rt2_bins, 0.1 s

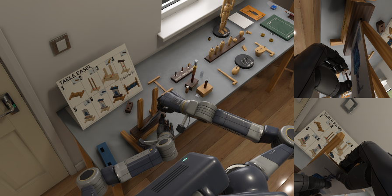R 546 -160 294, 40 17 -90, 74 51 43, 0, tips 15 39 124, 21 53 126, 4 52 125, -12 49 122, -27 47 109. L 532 -160 228, 93 -38 0, 0 0 100, 24, tips 15 -27 124, 20 -67 125, 4 -66 125, -12 -67 122, -27 -69 109. Base. Camera -69 124 1268, 57 -20 -80, -34 -94 0

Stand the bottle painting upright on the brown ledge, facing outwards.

0 130 129 129 127 130 126 255 128 128 128 128 128 128 128 128 128 128 128 128 128 128 128 128 128 128 128 128 128 190 128 128 128 128 128 128 128 128 128 128 128 128 128 128 128 128 128 128
